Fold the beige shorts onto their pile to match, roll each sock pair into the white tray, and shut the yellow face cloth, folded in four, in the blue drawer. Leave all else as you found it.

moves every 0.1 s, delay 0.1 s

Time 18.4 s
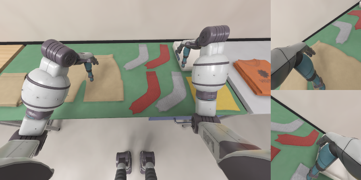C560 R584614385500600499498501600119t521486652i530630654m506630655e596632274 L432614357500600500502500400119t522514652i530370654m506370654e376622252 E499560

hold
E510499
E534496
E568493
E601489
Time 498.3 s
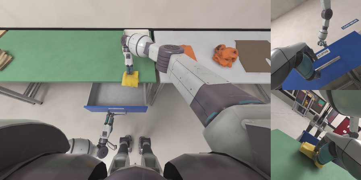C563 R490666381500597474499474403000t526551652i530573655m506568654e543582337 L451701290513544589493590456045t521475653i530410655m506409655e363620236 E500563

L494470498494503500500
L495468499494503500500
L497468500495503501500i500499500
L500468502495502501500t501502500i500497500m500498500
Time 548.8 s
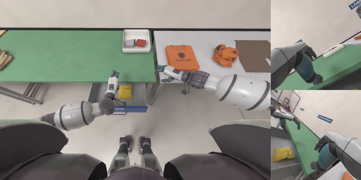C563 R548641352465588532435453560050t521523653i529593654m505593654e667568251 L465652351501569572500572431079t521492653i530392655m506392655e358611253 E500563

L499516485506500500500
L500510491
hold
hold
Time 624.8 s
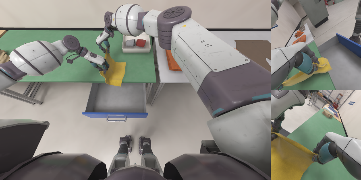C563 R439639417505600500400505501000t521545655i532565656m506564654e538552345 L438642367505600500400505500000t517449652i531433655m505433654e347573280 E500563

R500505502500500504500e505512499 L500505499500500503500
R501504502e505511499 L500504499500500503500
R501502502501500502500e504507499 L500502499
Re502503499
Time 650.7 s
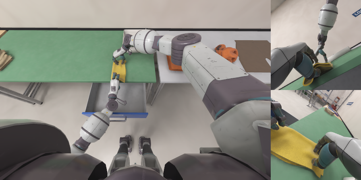C563 R463671414500600500400500501026t521535653i530581654m506581654e558572341 L463666365501548588499588452032t522468653i530417654m506414654e404645207 E500563

hold
Lt500499500
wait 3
L500501500t500498500i500501500m500503499
L500502500t500496500i500504500m500504499
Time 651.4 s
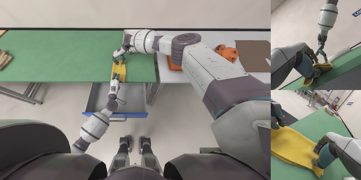C563 R463671414500600500400500501026t521535653i530581654m506581654e558572341 L463666365501548587499587452032t521468653i530416654m506416655e404645207 E500563

L500503501t500496500m500505500
L500503501499500500500t500496500i500504500m500504500
Lt500496500i500504500m500504500
L500502500499500500500i500504500m500504500
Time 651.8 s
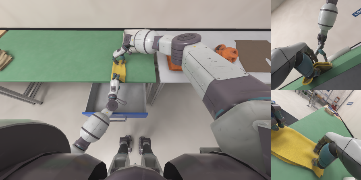C563 R463671414500600500400500501026t521535653i530581654m506581654e558572341 L463667365501549587499587451023t522464653i530420654m506421654e404645207 E500563

L500502500499500500500t500496500i500504500m500504500
L500502499498500500500t500496500i500504500m500505500
L500502499t500496500i500504500m500505500
L500502500498500500500t500496500i500504500m500505500
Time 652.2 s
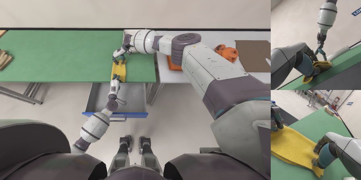C563 R463671414500600500400500501026t521535653i530581654m506581654e558572341 L463668365501550586499586450014t522459653i530425654m506426654e405645207 E500563

Lt499496500i500504500m500505500
L500500501498500500500t499496500i500505500m500505500
Lt500495500i500505500m500505500
Lt500494500i500506500m500506500
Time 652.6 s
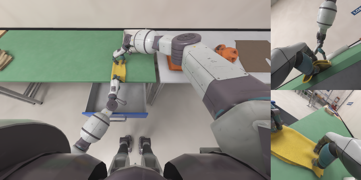C563 R463671414500600500400500501026t521535653i530581654m506581654e558572341 L463668365501552585499585448005t521456654i530429655m506432655e406646206 E500563

Lt500497499i500506499m500507499
Lt500498499i500508499
Lt500493498i500505499m500503498
Lt501485496i500507497m501504497
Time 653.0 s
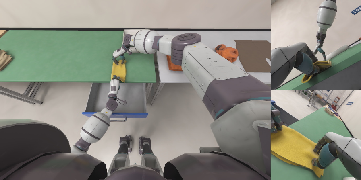C563 R463671414500600500400500501026t521535653i530581654m506581654e558572341 L463668365501553585499585447003t521458655i530433656m505436656e407646206 E500563

Lt502478493i499510495m501506496
Lt502474492i499513494m501509496
hold
hold
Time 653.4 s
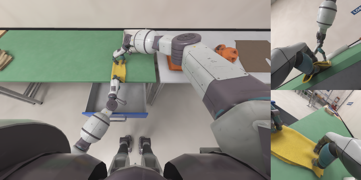C563 R463671414500600500400500501025t521535653i530581654m506581654e558572341 L463668365501553585499585447000t522455654i530434655m506435656e407646206 E500563

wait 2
R501491500
R502480500
R502473501t500497500i500503500m500502500
R503475500t500493500i500506500m500506500
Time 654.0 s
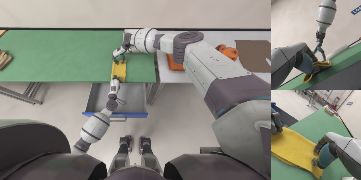C563 R464667414500600500400500502026t521535653i530581654m506581654e560570342 L463668365501553585499585447000t522455654i530433655m506435656e407646205 E500563

R505480498500501501500t500491500i500508500m500509500 L500501499
R508482498500503502500i500506500
R511483496500505503500 L500497500499500500500
R515483495500505504500 L500494500497500500500
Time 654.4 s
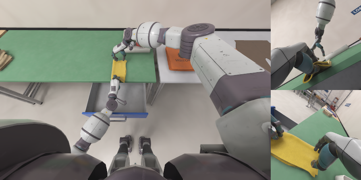C563 R466658414499600501400499503042t521527653i530589654m506590654e567563343 L463668365501553585499585447000t522455654i530433655m506435656e407646206 E500563

R519483493500505504500 L500491500496500500500
R523484491500505504500 L500491499496499500500e515503491
R526484490501505504500 L500490500496499500500
R529486488500505504500 L500490500495500500500
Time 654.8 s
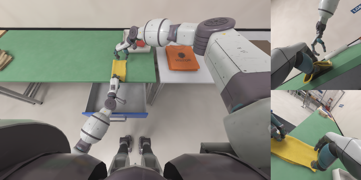C563 R473651411494600502401494511044t521526653i530590654m506591654e581558342 L463665365501557582499582443000t522455654i530433655m506435656e410647203 E500563

R532487486500506504500 L500489500495500500500e495499502
R534488485500506504500 L500488499495500500500e490498504
R535489483500506504500 L500488499495500500500
R536491482500506505500 L500488499494500500500
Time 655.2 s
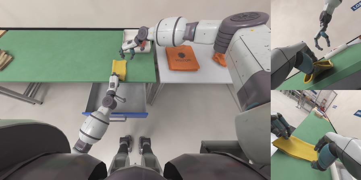C563 R486645405488599504403488519044t521526653i530590654m506591654e600552337 L463661365501562578500578438000t522455654i530433655m506435656e410646203 E500563

R536493482500506505500 L500486500494500500500
R535496482500506504500t501498500i500502500m500502500 L500487500494500500500
R532497482500506504500t501497500i500503500m500503500 L500486499494500500500
R529498482501506504500 L500485499494500500500i499514495
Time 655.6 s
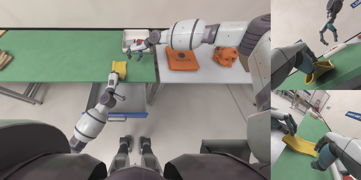C563 R500642398483598506406482528045t521525653i530591654m506591654e617548328 L463656364501569573500573431000t522455654i530434655m506435656e400644209 E500563

R528500481501506504500e532499476 L500485499493500500500
R527501480501506504500 L500485500493500500500
R527501480502507504500 L500484499493500501500
R525501479502507504500 L501484499493500501500t502475491
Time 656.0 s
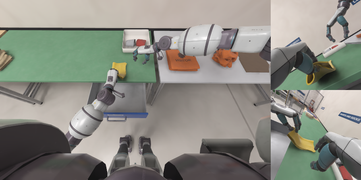C563 R512641390478597510410476536050t522523653i530593654m506594654e631546318 L463650364501575566500566425000t522455655i529434655m506436656e392641216 E500563

R525500479502506504500 L500482499493500500500
R524501477502506504500 L500483499492500500500
R524501477502506504500 L500482499492500500500
R523500477502506504500e513476486 L500481500492500500500e490494525
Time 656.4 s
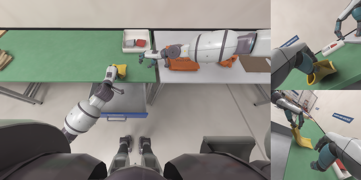C563 R522642382473595516415469543050t522523653i530593654m506594654e640539310 L463643363500581558499558419000t522455655i529434655m506436655e387639224 E500563

R522502477501506503500e517488481 L499482499492500500500e490494525
R522501477501506503500e520498476 L500481499492500500500e493495525
R521501477501506503500e522505473 L501481498492500500500
R520500477502505503500e523508470 L501481498492500501500
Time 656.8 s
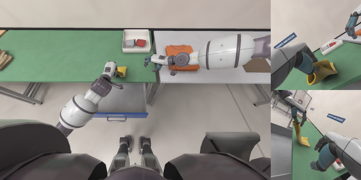C563 R532641372470593521422463550050t522523653i530593654m506594654e647533302 L463636362501587549499549413000t522456655i529434655m506436655e384636234 E500563

R518501478502505503500e522512468 L500483498492500501500
R517500479502505503500e521514466 L499483499492500500500
R516500480501505503500e520515466 L499484499492500500500
R515502479501504503500e519517466 L500485497491500500500
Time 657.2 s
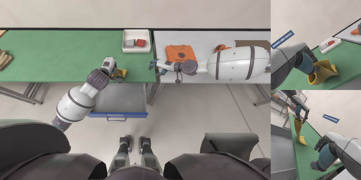C563 R539641364468591527427458555050t522523653i530593654m506594654e656537289 L463629361501592539499539408000t522456655i529434655m506436655e383635244 E500563

R514501482501504503500e517517466 L502484496491500500500
R513500483501504503500e515516466 L502483495491500500500
R511500484501504502500e513515468 L503485494491500501500
R509501485501503502500e510511474 L503486492490500501500
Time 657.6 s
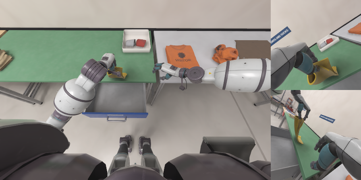C563 R545641356466589530433455559050t522523653i530593654m506594654e663543275 L463622359501596528499528404000t522456655i529435655m506437655e384634254 E500563

R506500492 L504485492490500500500
R502500497 L504487492490500500500
R500501500500500500500 L504491491490499500500
L504493490491499501500
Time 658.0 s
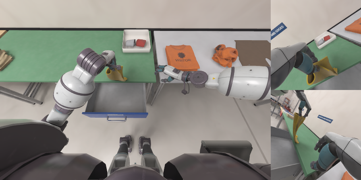C563 R548642352465588532435453560050t522523653i530593654m506594654e666546269 L465617355501599515499515401000t522456655i529435655m506437655e388633264 E500563

L504495489492500501500
L505498488492501500500
L505502488493500500500
L506505486494500500500
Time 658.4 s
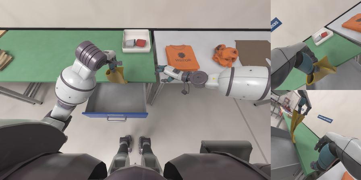C563 R548642352465588532435453560050t522523653i530593654m506594654e666546268 L466615349500600504499504400000t522456655i529435655m506437655e392633270 E500563

L507508485494500500500
L507510484494500500500
L507512484494500501500
L507513483495500501500
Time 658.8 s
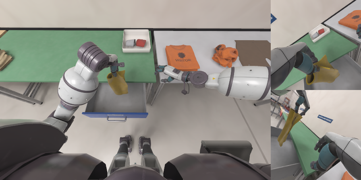C563 R548642352465588532435453560050t522523653i530593654m506594654e666546268 L469618343500600495499495400000t522456655i529435655m506437655e395635269 E500563

L506514483495500500500
L506514484495500500500
L506514485495500500500
L506514485495500500500
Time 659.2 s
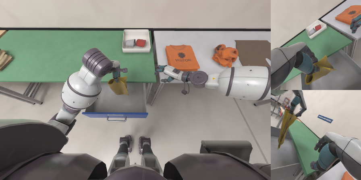C563 R548642352465588532435453560050t522523653i530593654m506594654e666546268 L472624336500599488499488401000t522456655i529435655m506437655e397637265 E500563

R500500500 L505515485496500500500
L504515486497500500500
L504515487498500500500
L504515487498500500500
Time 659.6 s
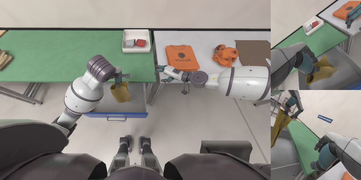C563 R548642352465588532435453560050t522523653i530593654m506594654e666546268 L474630329500599483499483401000t522456655i529435655m506437655e397639260 E500563

L503516487498500500500
L503517488
L503517489499500500500
L503516489
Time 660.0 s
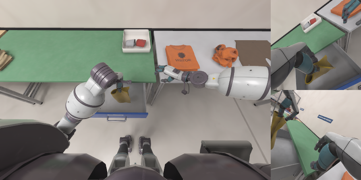C563 R548642352465588532435453560050t522523653i530593654m506594654e666546268 L475637324500598481499481402000t522456655i529435655m506437655e397641253 E500563

L502516489499500500500
L502516490
L502516491499500499500
L502515491499500499500
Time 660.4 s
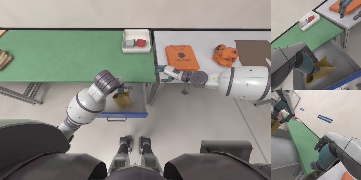C563 R548642352465588532435453560050t522523653i530593654m506594654e666546268 L476643320499598479499479402000t522456655i529435655m506437655e395641247 E500563

L502515492499500500500e495499489
L502513493499500500500
L501508496
hold
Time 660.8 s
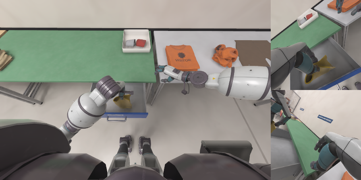C563 R548642352465588532435453560050t522523653i530593654m506594654e666546268 L477650316500598478499478402000t522456655i529435655m506437655e393641242 E500563

hold
hold
hold
hold
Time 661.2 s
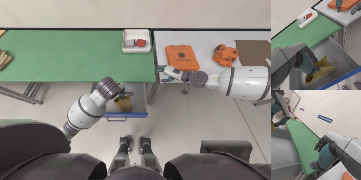C563 R548642352465588532435453560050t522523653i530593654m506594654e666546268 L477650316500598478499478402000t522456655i529435655m506437655e393641241 E500563

hold
hold
hold
hold
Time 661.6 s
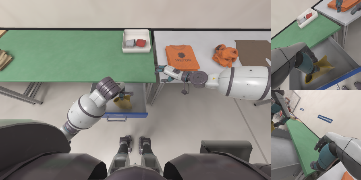C563 R548642352465588532435453560050t522523653i530593654m506594654e666546268 L477650316500598478499478402000t522456655i529435655m506437655e393641241 E500563

L500502503
L500505507501500500500
L500507510502500500500
L500507510503500500500
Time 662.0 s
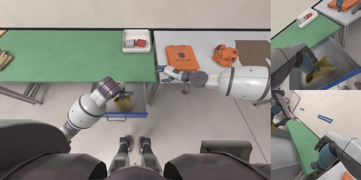C563 R548642352465588532435453560050t522523653i530593654m506594654e666546269 L477651317500598478499478402000t522456655i529435655m506437655e393641241 E500563

L500507511503500500500
L500508512503500500500
L500507514503500500500
L500507514503500500500
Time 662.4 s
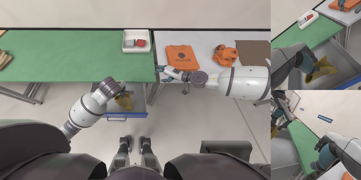C563 R548642352465588532435453560050t522523653i530593654m506594654e666546268 L477654322500598482499482402000t522456655i529435655m506437655e393641241 E500563

L500506515504500500500
L500506516504500500500
L500506517504500500500
L500506518505500499500
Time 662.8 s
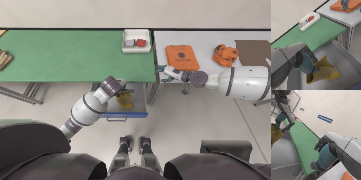C563 R548642352465588532435453560050t522523653i530593654m506594654e666546268 L477657328499599487499487401000t522455655i529435655m506437655e393641242 E500563

L500506517505500500500
L500506517505500500500e498499504
L501506517505500500500e498499503
L500508517506499500500e498499500
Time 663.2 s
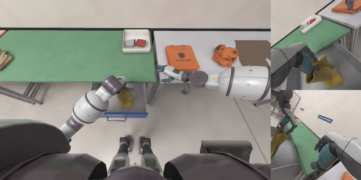C563 R548641352465588532435453560050t522523653i530593654m506594654e666546268 L477660336500600493499493400000t522455655i529434655m506437655e393641244 E500563

L500507517506500499500e499500499
L500508517506500499500e499500498
L500508517507500500500i500514494
L500507517507500500500
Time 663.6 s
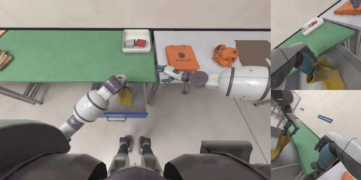C563 R548642351465588532435453560050t522523653i530593654m506594654e666546268 L478663343500600501499501400000t522455654i529434655m506437655e393641244 E500563

L500509515506500500500
L500509514507500499500
L500509511507500499500
L500510509507500500500
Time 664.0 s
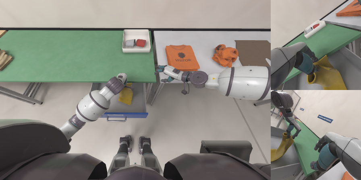C563 R548642352465588532435453560050t522523653i530593654m506594654e666546268 L478666351500600510499510400000t522455654i531434655m506437655e393641243 E500563

L500510508508500500500
L500511506508500500500
L500512505508500500500
L500513504508500500500
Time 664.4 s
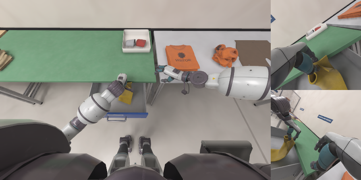C563 R548642352465588532435453560050t522523653i530593654m506594654e666546268 L478670355500598520499520402000t522455654i531434655m506436655e393641240 E500563

L500512502507500500500
L500512501507500500500e500501487
L500512500507500499500e500501488
L500512499506500499500e501501487
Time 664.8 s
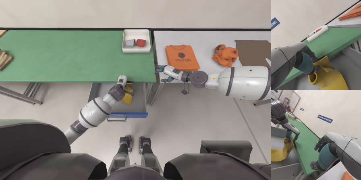C563 R548642352465588532435453560050t522523653i530593654m506594654e666546268 L478675356500596530499530404000t522454654i531434655m506436655e394642235 E500563

L500513498505500500500e503502487
L500511499505500500500e504502488
L500512498504500500500e504502488
L500511497504500500500e503502489
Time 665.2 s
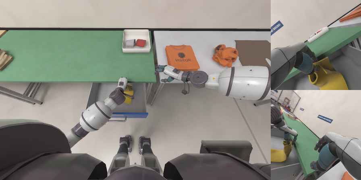C563 R548641352465588532435453560050t522523653i530593654m506594654e666546268 L478680356500593537499537407000t522454654i531434655m506436655e395643230 E500563

L500509497504500500500e503501490
L500509497503500500500e503501490
L500505499503500500500e502501494
hold
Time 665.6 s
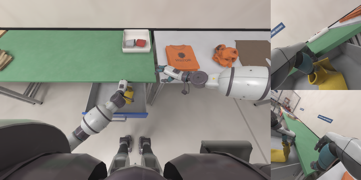C563 R548641352465588532435453560050t522523653i530593654m506594654e666546268 L478684355500591541499541409000t522454654i531434655m506436656e396643225 E500563

hold
L500498501
hold
hold
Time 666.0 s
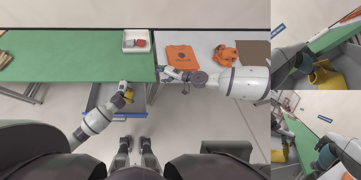C563 R548641352465588532435453560050t522523653i530593654m506594654e666546268 L478685355500590543499543410000t522454654i531434655m506436656e396643225 E500563

hold
hold
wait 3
L500500498501501500500
L500501496501502500500
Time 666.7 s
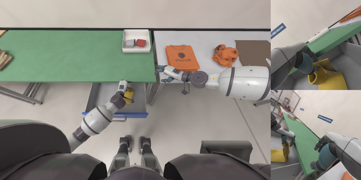C563 R548641352465588532435453560050t522523653i530593654m506594654e666546268 L478685355500590543499543410000t522454654i531434655m506436656e396643225 E500563

L499502494502502500500
L499503494503503499500
L500504493503504499500
L499504493503504500500
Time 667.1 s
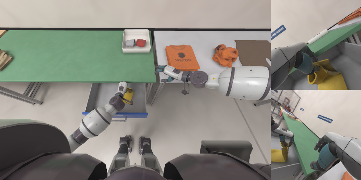C563 R548641352465588532435453560050t522523653i530593654m506594654e666546268 L478686353503589546495546411000t522454654i531434655m506436656e394642222 E500563

L499505492503504500500
L499506491504504500500
L499508490502504499500
L499509489500504500500
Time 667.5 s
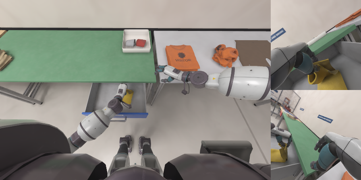C563 R548641352465588532435453560050t522523653i530593654m506594654e666546268 L477688349505587549490550414000t523454654i531434655m506436656e392641218 E500563

L498510489499504500500
L498512489499504500500
L498512491498504500500
L498512492498504500500e489494503
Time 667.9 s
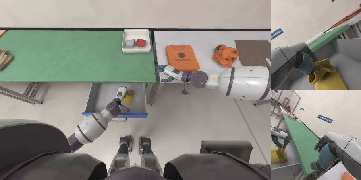C563 R548641352465588532435453560050t522523653i530593654m506594654e666546268 L477692345508587548485549414000t523454654i531434655m506436655e389639215 E500563

L498512494497503500500
L498513494496502501500
L500512496495502501500
R500500500 L500512496495501501500
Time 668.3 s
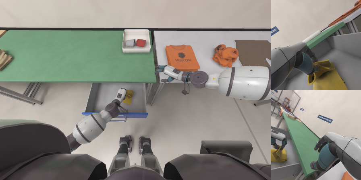C563 R548641351465588532435453560050t522523653i530593654m506594654e666546268 L476697342509590544482544412000t523454654i531434655m506437655e385637216 E500563

L499511497495501501500
L499511497495501501500
L499509499495501501500
L500509500495500501500
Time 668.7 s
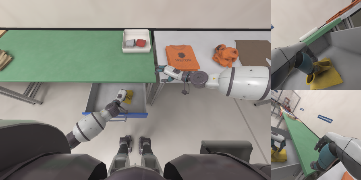C563 R548641352465588532435453560050t522523653i530593654m506594654e666545268 L476702341508592537480538410000t523454654i531434655m506437655e383636219 E500563

L500508501495500501500
L501507500496500501500
L500505500496500501500
L500505500496500501500
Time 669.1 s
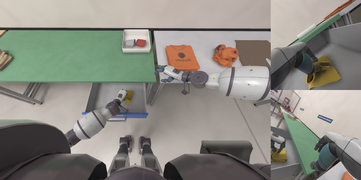C563 R548641351465588532435453560050t522523653i530593654m506594654e666545268 L476705340507595531479532408000t523454654i531434655m506437655e383636223 E500563

L500502501
hold
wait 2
L500500499499500500500t501477492i498513495
L500500499498500500500t500485495i499507497m500502498
